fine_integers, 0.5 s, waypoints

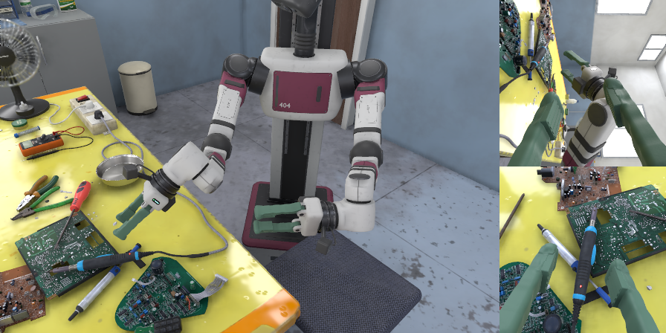R 647 -380 138, 41 -67 -61, -91 -37 -21, 52. L 638 -69 181, 22 -98 1, 26 7 96, 44. Camera 1185 -17 703, -81 -11 -57, -13 99 -1
64664,-38032,13822,20532,-15340,11674,5164,63772,-6880,18096,15145,3785,-440,4403

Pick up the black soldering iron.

64672,-37990,11364,20536,-15332,11676,5164,63711,-6917,15663,15155,3781,-443,4403
